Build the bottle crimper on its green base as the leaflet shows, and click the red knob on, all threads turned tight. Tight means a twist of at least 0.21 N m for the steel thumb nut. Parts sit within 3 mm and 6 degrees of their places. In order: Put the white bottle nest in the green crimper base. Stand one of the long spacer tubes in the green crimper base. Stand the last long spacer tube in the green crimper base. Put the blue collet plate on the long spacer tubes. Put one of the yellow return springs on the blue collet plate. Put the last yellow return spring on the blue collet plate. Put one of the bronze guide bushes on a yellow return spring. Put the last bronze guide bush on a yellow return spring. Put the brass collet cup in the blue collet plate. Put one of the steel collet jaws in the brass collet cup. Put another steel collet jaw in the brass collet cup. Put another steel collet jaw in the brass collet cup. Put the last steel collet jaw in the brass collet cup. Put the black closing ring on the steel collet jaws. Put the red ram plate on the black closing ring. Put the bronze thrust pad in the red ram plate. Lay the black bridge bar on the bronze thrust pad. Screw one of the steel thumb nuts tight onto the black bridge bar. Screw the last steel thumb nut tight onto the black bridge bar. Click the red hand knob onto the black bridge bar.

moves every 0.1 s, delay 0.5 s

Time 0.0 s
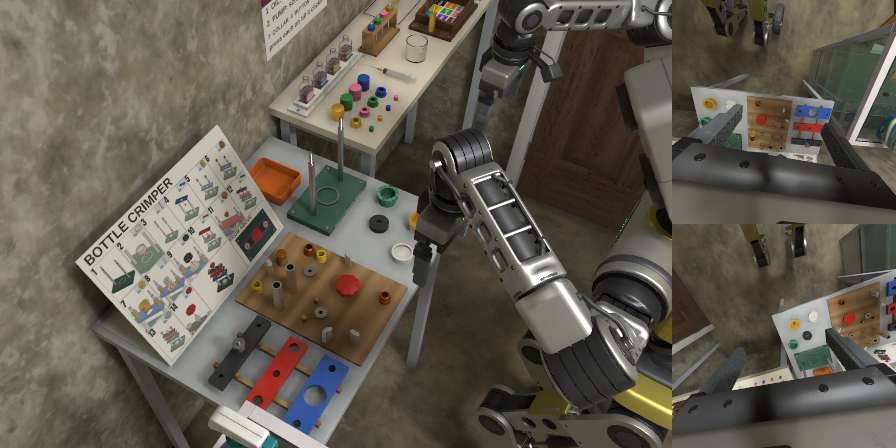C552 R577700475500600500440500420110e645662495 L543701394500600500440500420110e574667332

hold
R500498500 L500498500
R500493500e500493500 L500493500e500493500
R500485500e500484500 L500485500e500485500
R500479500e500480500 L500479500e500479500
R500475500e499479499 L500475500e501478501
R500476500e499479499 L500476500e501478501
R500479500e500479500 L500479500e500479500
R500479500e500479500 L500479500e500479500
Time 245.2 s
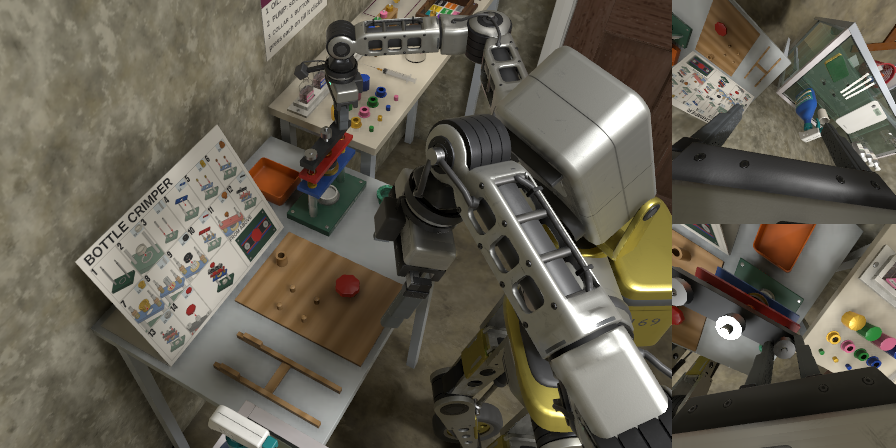C552 R506745520500600500476500597035e578686516 L517658355471596500503501400110e564627293

R500500500500451500500
R499500500500449500500
R499500500500449500500
R500500500500448500500
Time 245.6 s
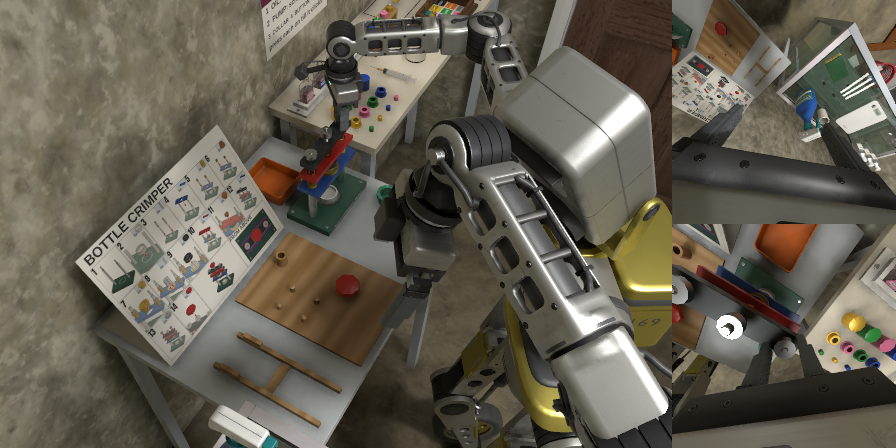C552 R506745521500600500471500596035e578686516 L517658355471596500503501400110e564627293

R500500500500448500500
R500500500500449500500
R500500500500449500500
R500500500500448500500
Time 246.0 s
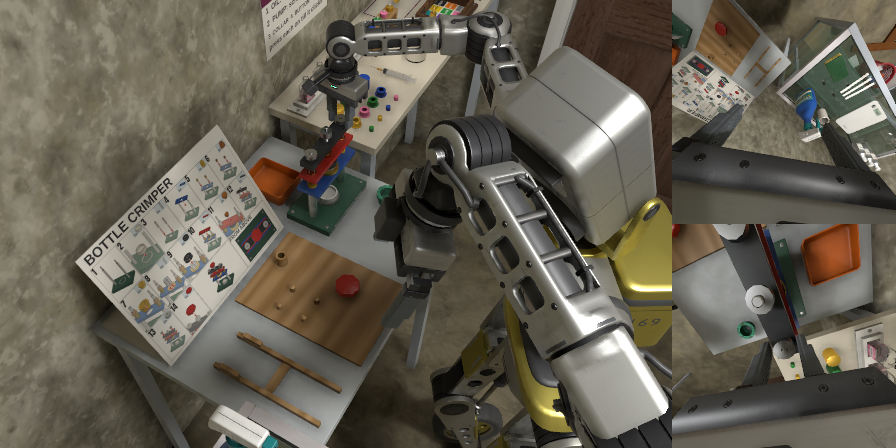C552 R505745521500600500415500552035e577686516 L517658355471596500503501400110e564627293

R500500500500448500500
R500500500500448500500
R500500500500448500500
R500500500500449500500
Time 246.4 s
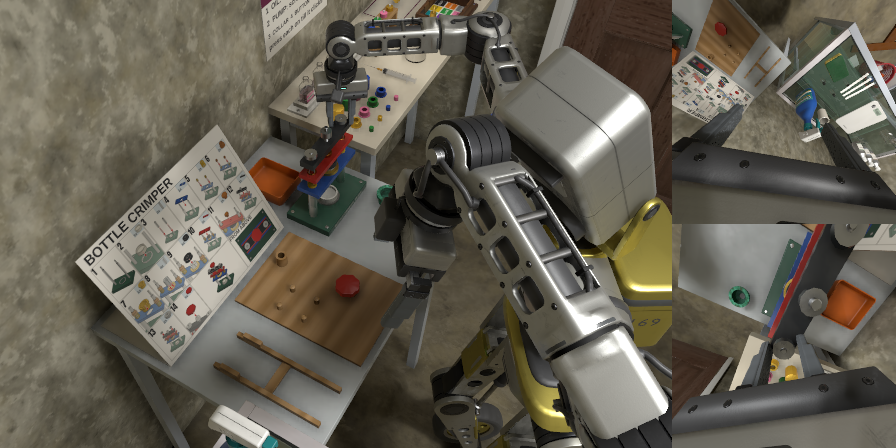C552 R505745521500600500403500477035e577686516 L517658355471596500503501400110e564627293

R500500500500449500500
R500500500500448500500
R500500500500448500500
R500500500500449500500
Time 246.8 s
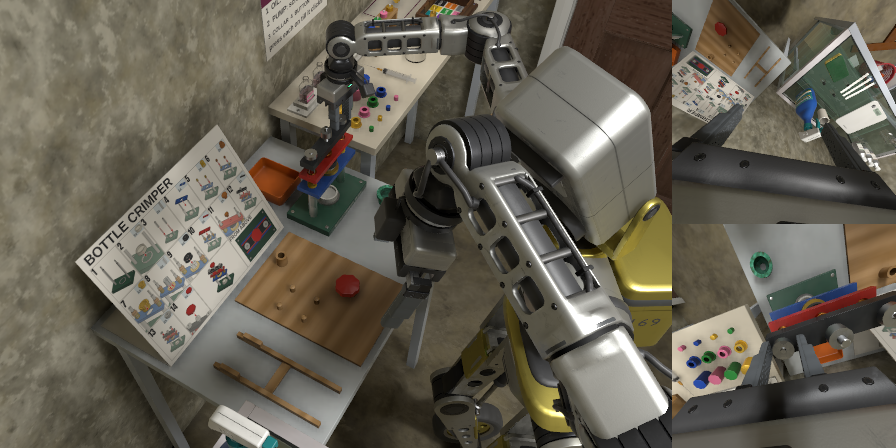C552 R505745521500600500448500414035e577686516 L517658355471596500503501400110e564627293

R500500500500449500500
R500500500500448500500
R500500500500448500500
R500500500500449500500
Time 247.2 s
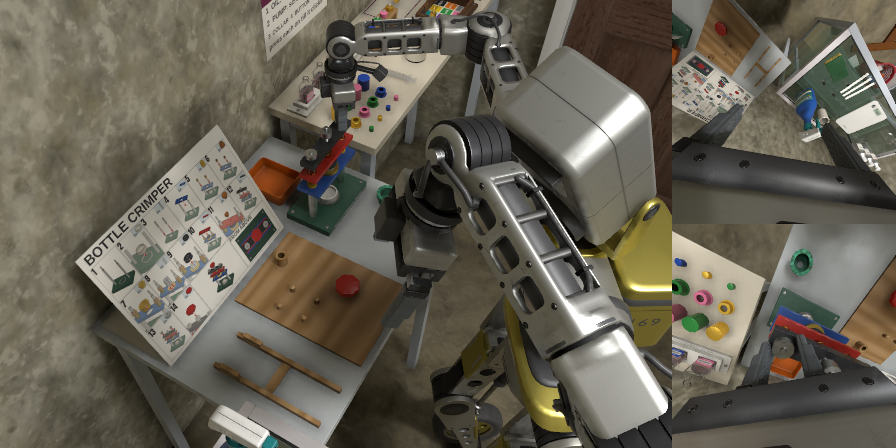C552 R505745521500600500524500403035e577686516 L517658355471596500503501400110e564627293

R500500500500449501500
R500501500500448501500
R500500500500448500500
R500500500501448500500
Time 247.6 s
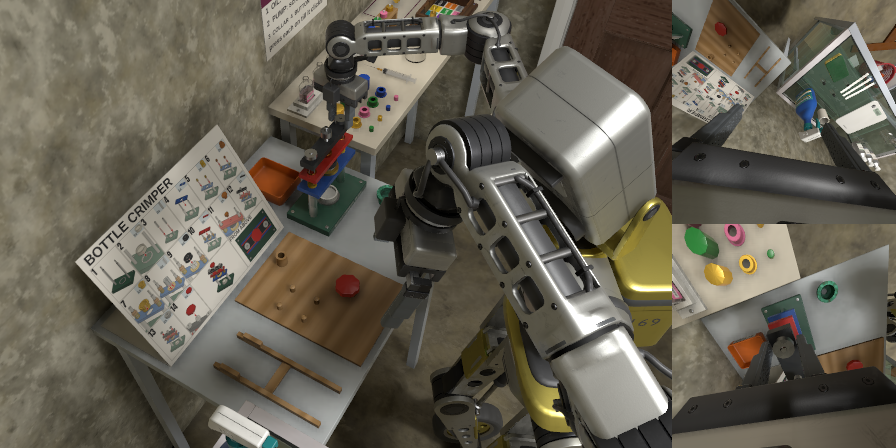C552 R505745521500600500586500448035e577686516 L517658355471596500503501400110e564627293

R500500501500449500500
R501500500500450500500
R500500500500466500500
R500500500500487500500
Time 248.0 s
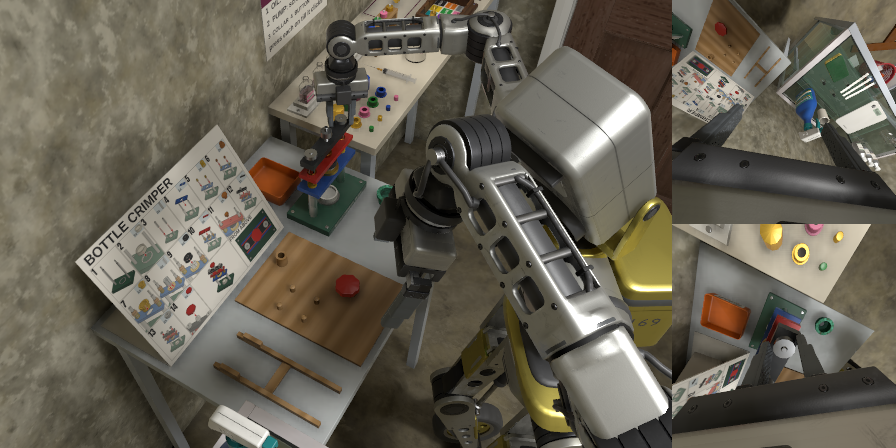C552 R505745520500600499597500524035e578685516 L517658355471596500503501400110e564627293

hold
hold
R500500500500500500477
hold
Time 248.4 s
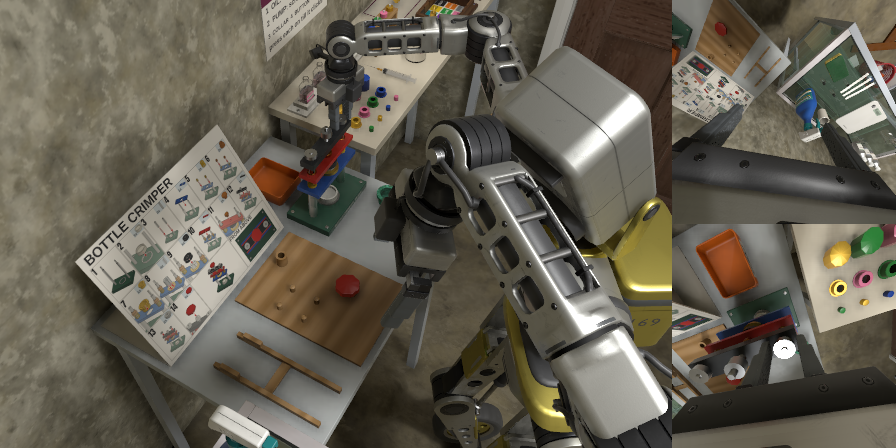C552 R506745520500600500555500583035e577686516 L517658355471596500503501400110e564627293

hold
hold
R500500499500501500500
R500500499500517500500
R500500499500537500500
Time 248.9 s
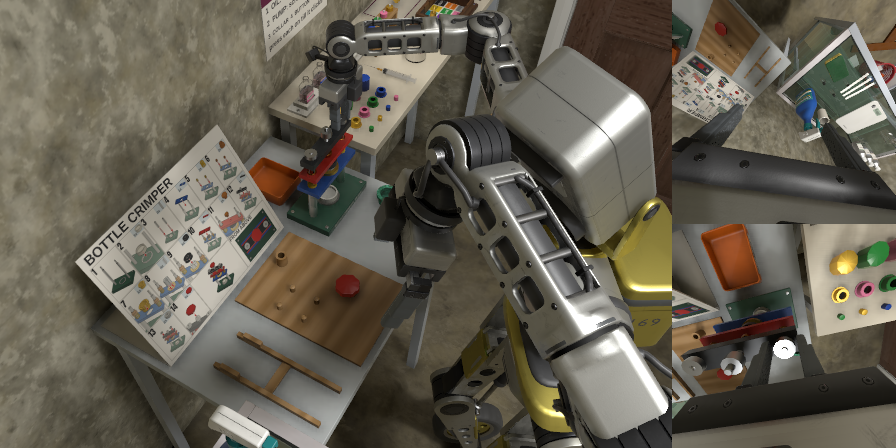C552 R506745521500600500551500586025e577686516 L517658355471596500503501400110e564627293

R500500500500547500500
R500501500500549500500
R500501500500549500500
R500501500500549500500
R500501500500549500500
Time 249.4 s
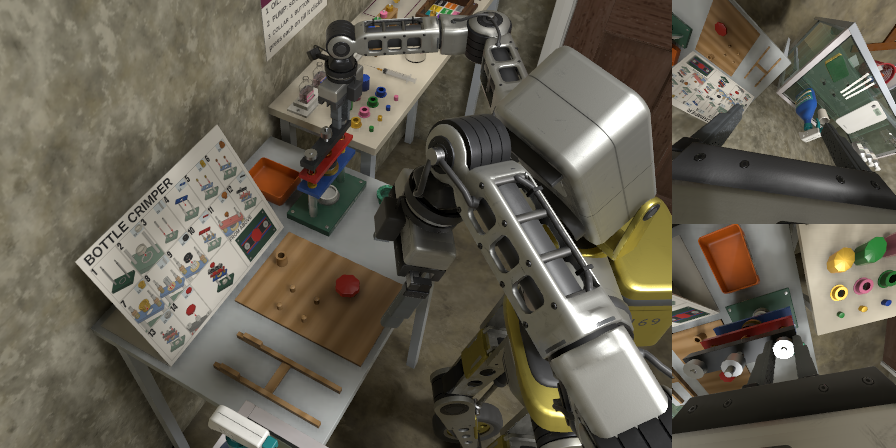C552 R506745521500600500560500580025e577686516 L517658355471596500503501400110e564627293

R500501500500549500500
R500501499500550500500
R500501499500550500500
R500501499499549500500
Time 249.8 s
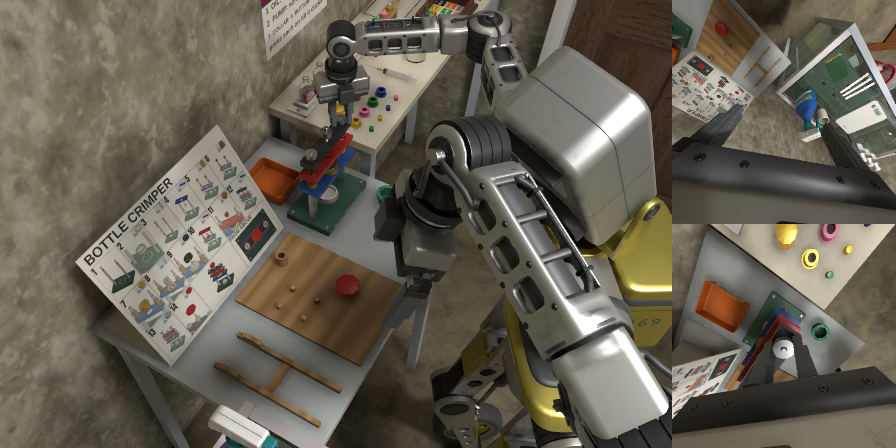C552 R506745521500600500596500530025e577685516 L517658355471596500503501400110e564627293

R500501499499549500500
R500501499500549500500
R500501499500549500500
R500501499499549500500
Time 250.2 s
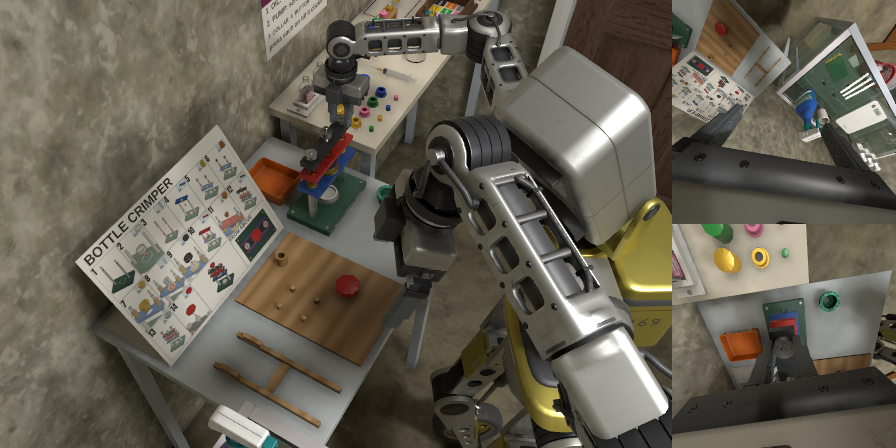C552 R505745521500600500590500457025e577685516 L517658355471596500503501400110e564627293

R500501499499549500500
R500501499500540500500
R500501499500529500500
R500501499500524500500
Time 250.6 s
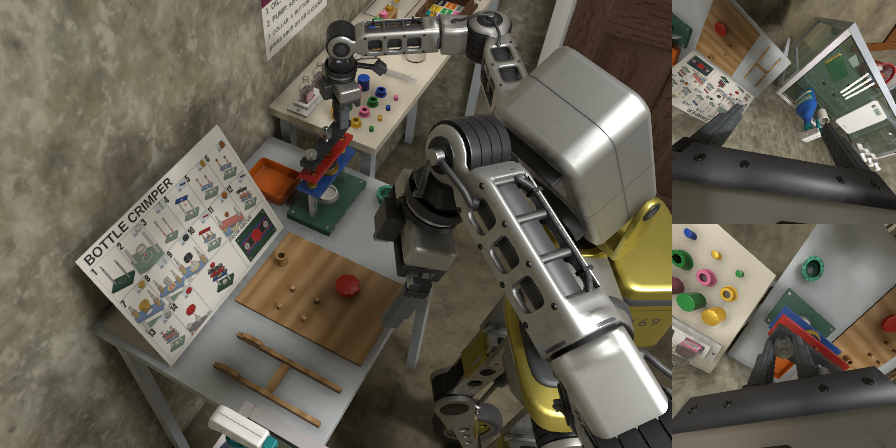C552 R505745521500600500537500407025e577685516 L517658355471596500503501400110e564627293

R500501499500522500500
R500501499500522500500
R500501499500522500500
R500501499500522500500
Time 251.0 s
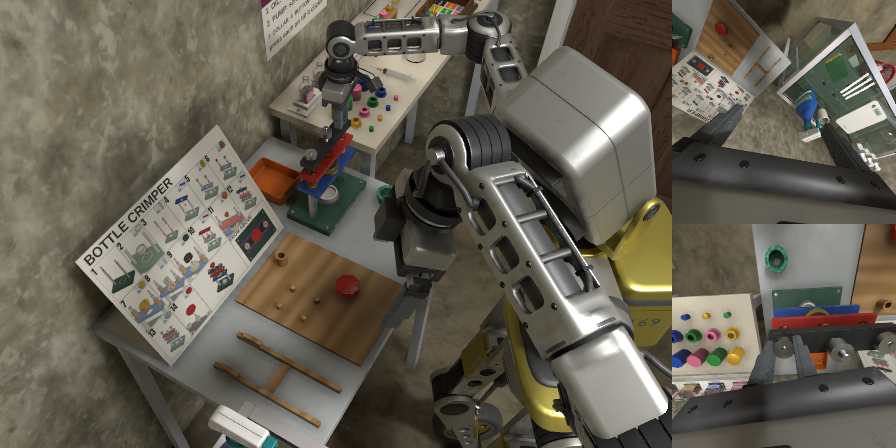C552 R505745521500600500460500408025e577686516 L517658355471596500503501400110e564627293

R500501499500521500500
R500501499500517500500
R500500500500499500500
hold
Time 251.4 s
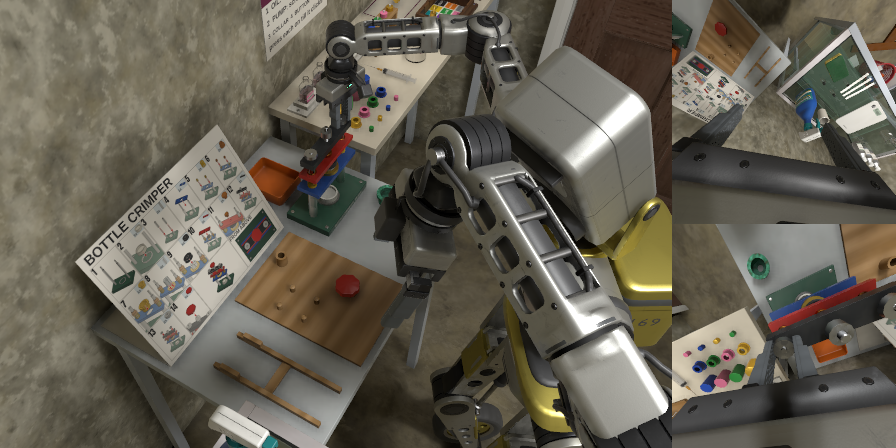C552 R506745521500600500431500427025e577686516 L517658355471596500503501400110e564627293

hold
hold
hold
R500500500500507500500
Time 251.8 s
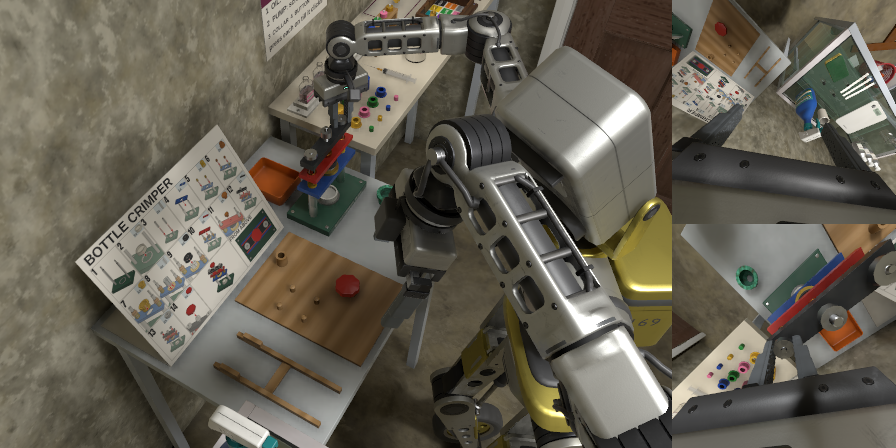C552 R506745521500600500413500450025e577685516 L517658355471596500503501400110e564627293

R500500500500516500500
R500500500500521500500
R500500500500522500500
R500500500500522500500
R500500500500521500500
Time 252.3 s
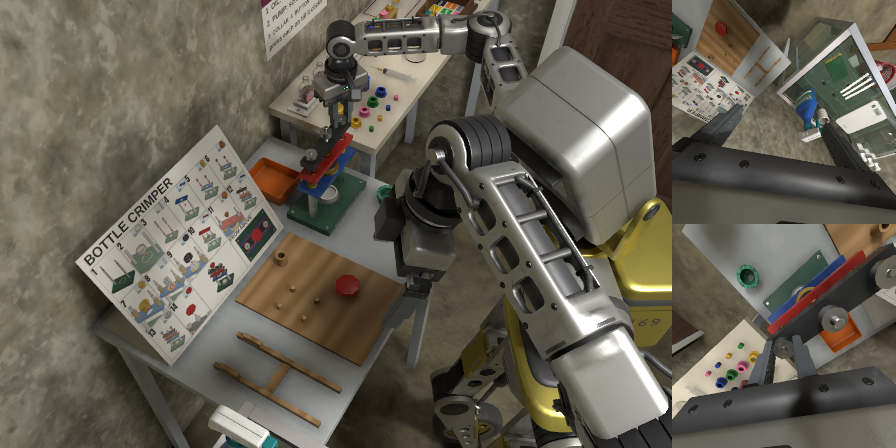C552 R506745521500600500416500446025e577685516 L517658355471596500503501400110e564627293

R500500500500513500500
R500500500500505500500
hold
hold
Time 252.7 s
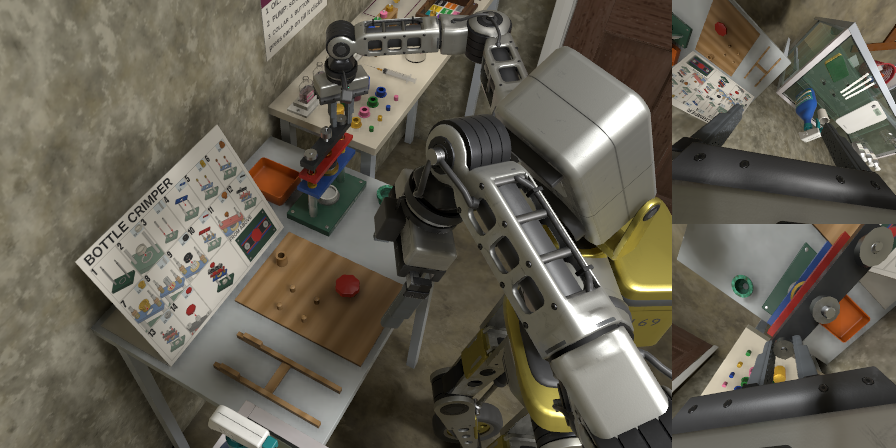C552 R506745521500600500405500468026e577685516 L517658355471596500503501400110e564627293

R500500501500501500540
R500500501500501500540
R500500500500501500525
hold
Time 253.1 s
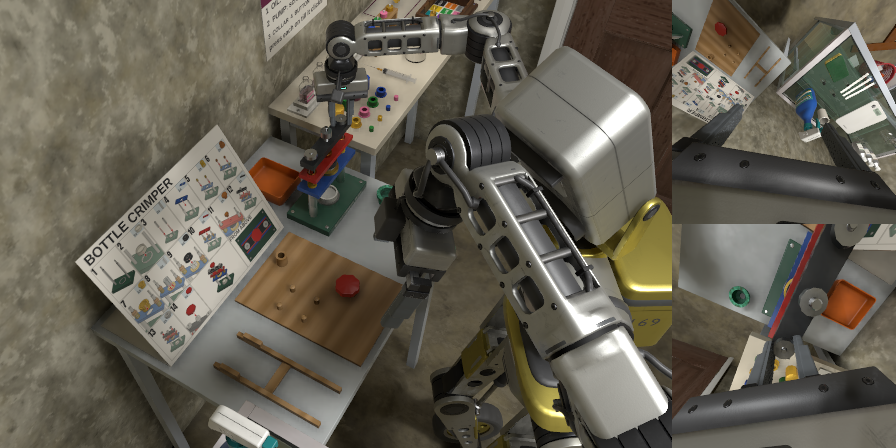C552 R506745521500600500401500486027e577685516 L517658355471596500503501400110e564627293

hold
hold
R500492500
R500478499
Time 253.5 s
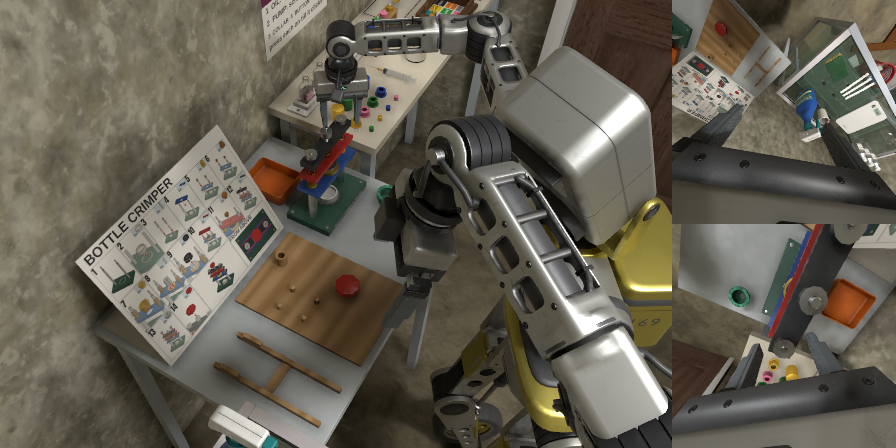C552 R506745521500600500401500487067e577685516 L517658355471596500503501400110e564627293

R500469493
R501467484500499500500
R501476472500498500500
R502491458500498500500
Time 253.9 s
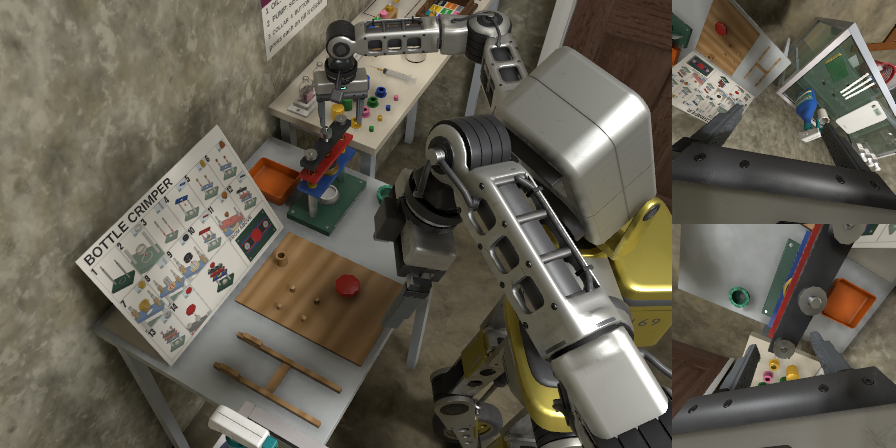C552 R506745521500600500401500488072e577685516 L517658355471596500503501400110e564627293

R503506449500498500500
R503517446500498500500
R502525446499497500500
R502530448499497500500
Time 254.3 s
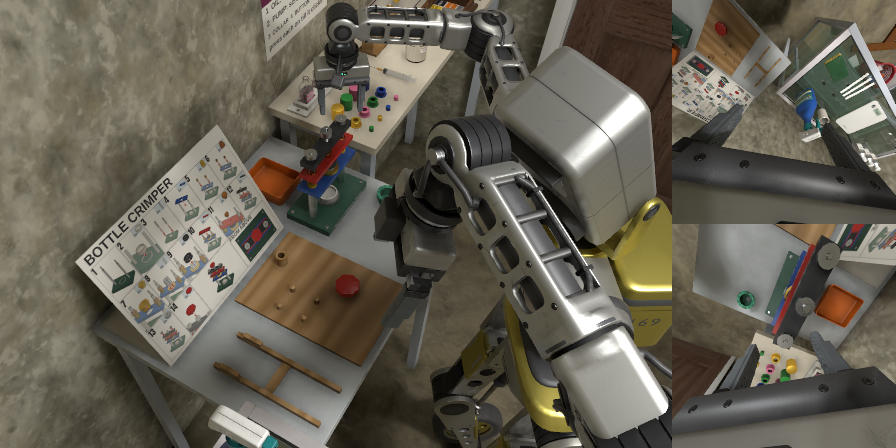C552 R506732516500600500401500487072e578685516 L517658355471596500503501400110e564627293

R503532449499497500500
R503533450500497499500
R502534451500497500500
R502535452499497500500
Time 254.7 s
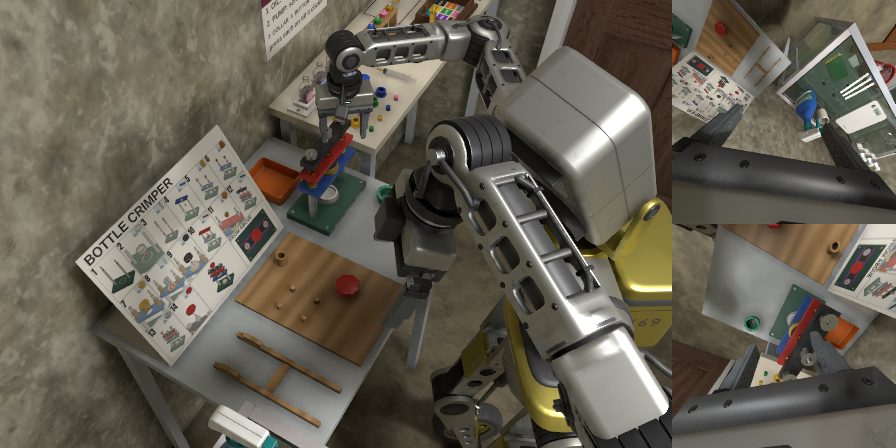C552 R507736493500600501401500483072e576688516 L517658355471596500503501400110e564627293

R502536453499498500500
R502537454500498500500
R502536458500498500500
R502534465500498500500
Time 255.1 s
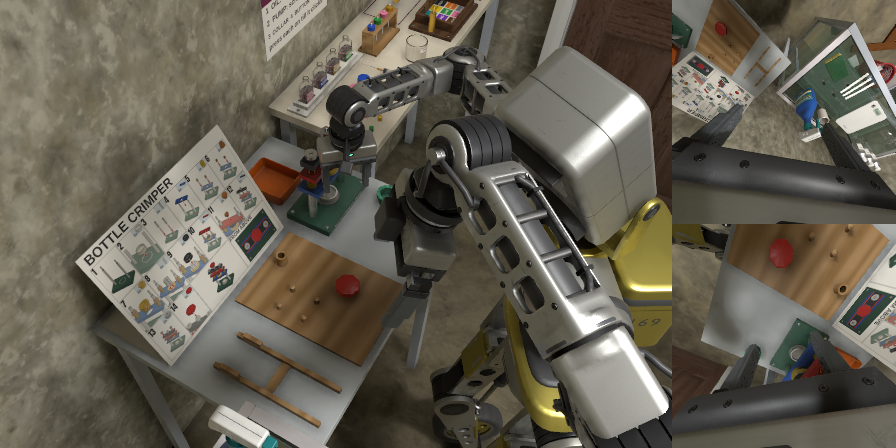C552 R508750471500600501402500479072e567703513 L517658355471596500503501400110e564627293

R502530475
R501525485
R500516493499499500500
R500507497
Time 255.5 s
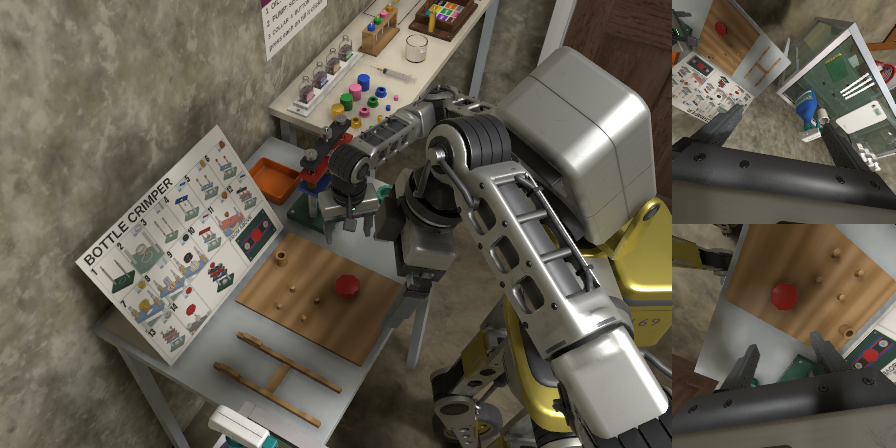C552 R509766450500600500403500475072e558721504 L517658355471596500503501400110e564627293

hold
hold
hold
hold
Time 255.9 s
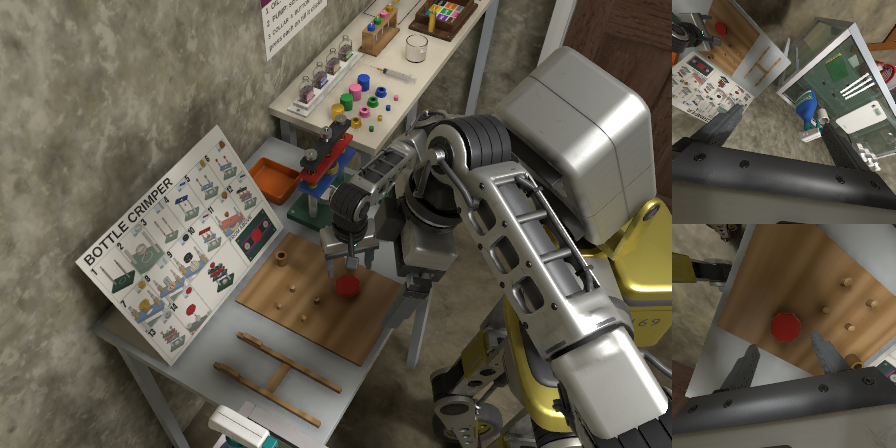C552 R510778441501600500403501474072e555731496 L517658355471596500503501400110e564627293

R499515501501501501500
R499530501501502501500
R499532500
R499525500
R500514500
hold
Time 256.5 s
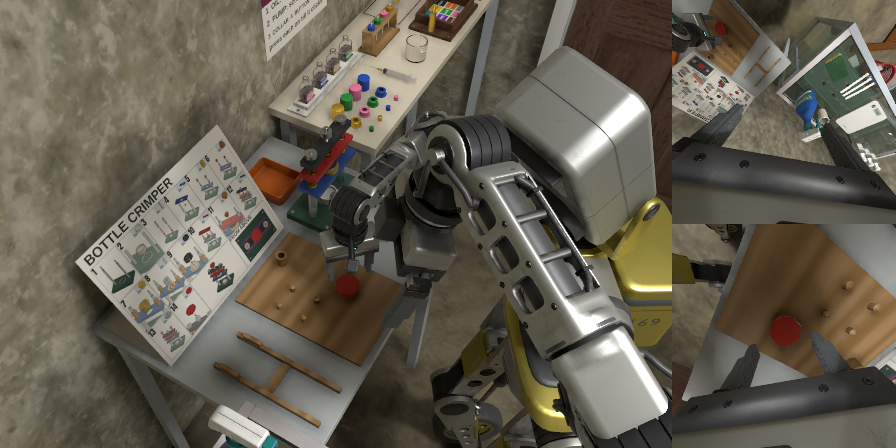C552 R510779440500600500404500473072e555732496 L517658355471596500503501400110e564627293

hold
hold
hold
R500500500500500500470
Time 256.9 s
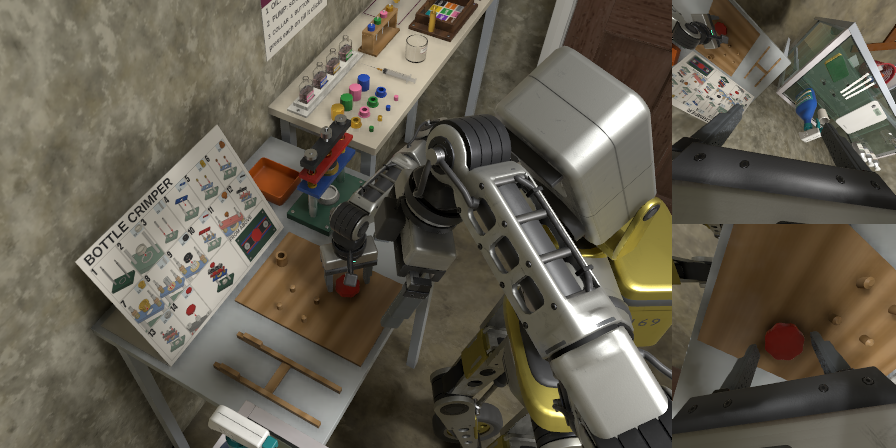C552 R509792440500600501403500475072e557735494 L517658355471596500503501400110e564627293

hold
hold
hold
hold
hold
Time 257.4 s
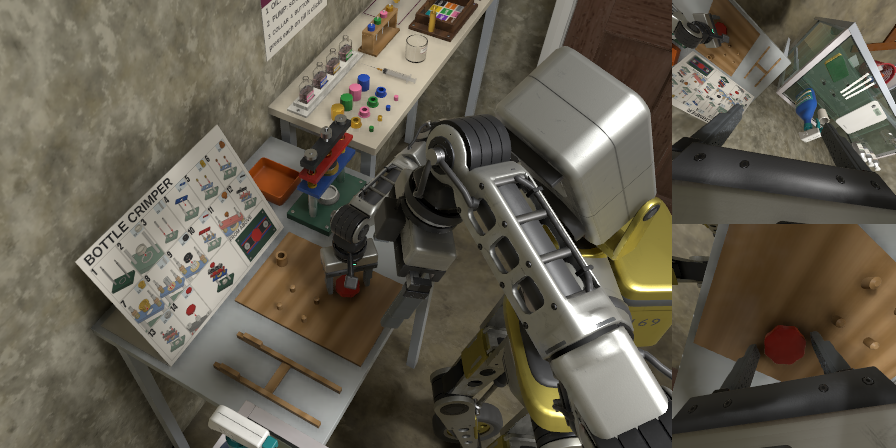C552 R509793440500600501403500475072e558735494 L517658355471596500503501400110e564627293

R499486503500497500500e496491506
R498471508500493500500
R496461519500486499500
R495456530500480499500
R494454536500475500500
R493456539500472500500
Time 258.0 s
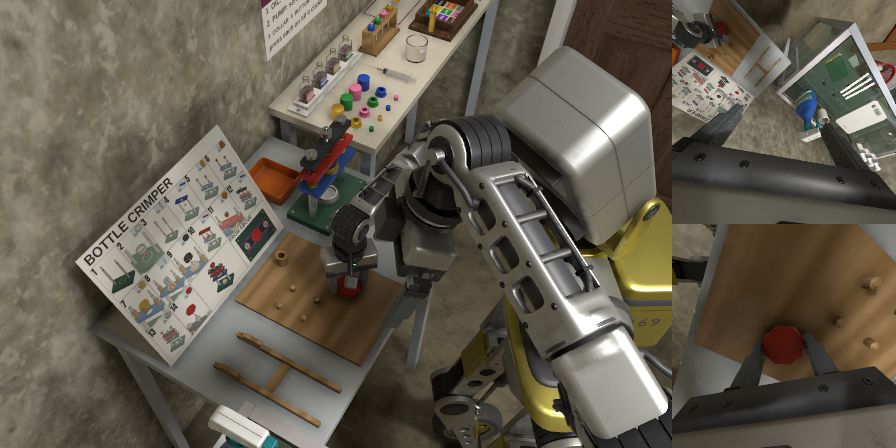C552 R510792440500600500403500474054e558735494 L517658355471596500503501400110e564627293

R492458540500470499500
R492459541500468499500
R493459542500467500500
R493459542500467500500
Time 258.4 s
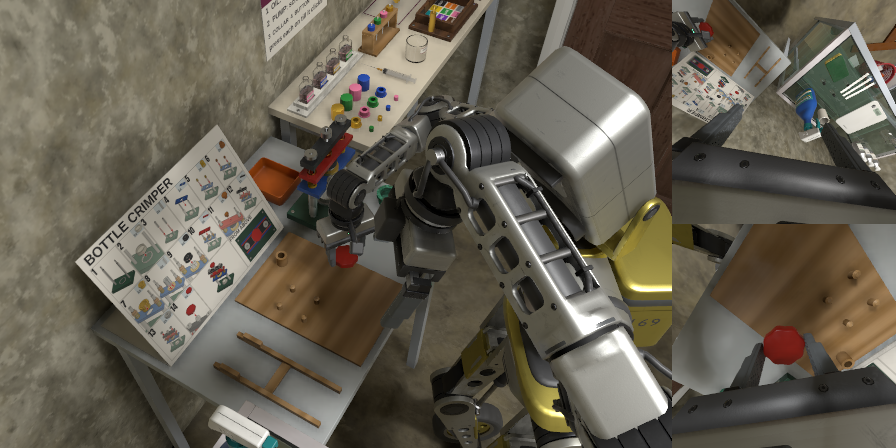C552 R507774451500600500413500452054e557725501 L517658355471596500503501400110e564628293

R492460543500467500500
R492461543501468500500
R492462543501470500500
R492462542501472500500
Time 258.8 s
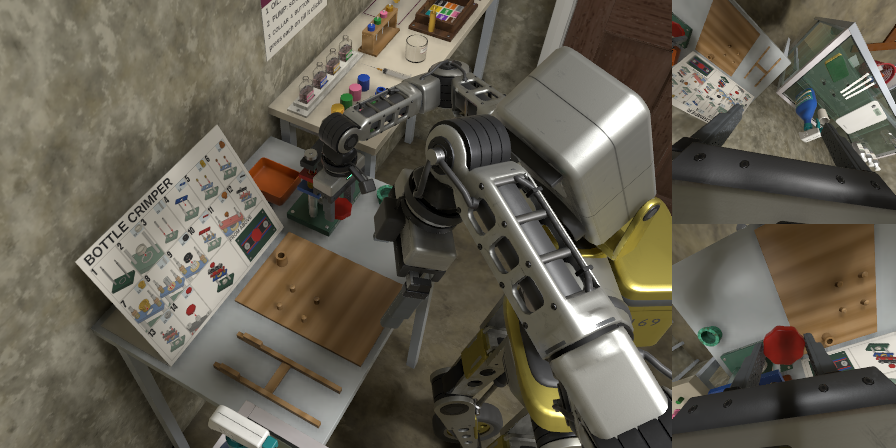C552 R504758466500600500439500421054e561709510 L517658355471596500503501400110e564628293

R493466539500477500500
R494472533500482500500
R495479525501487500500e494496499
R497485517501492500500e494495499
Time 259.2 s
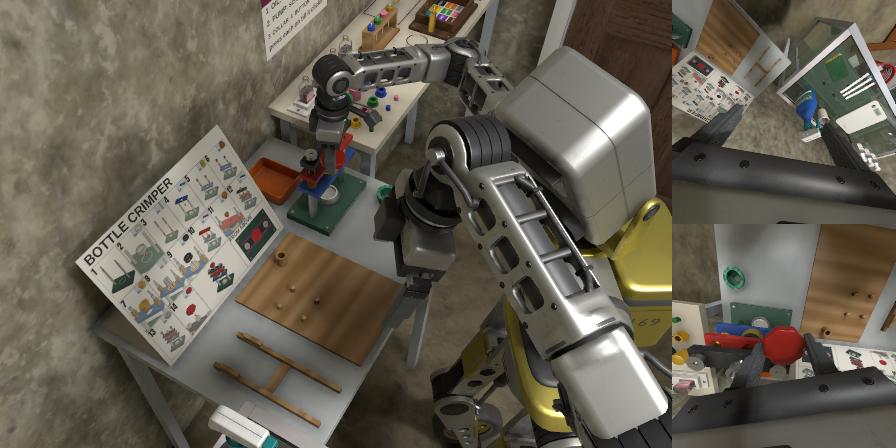C552 R501738487500600500489500401054e566699514 L517658355471596500503501400110e564628293

R499492509e498496500
hold
R500500501
hold
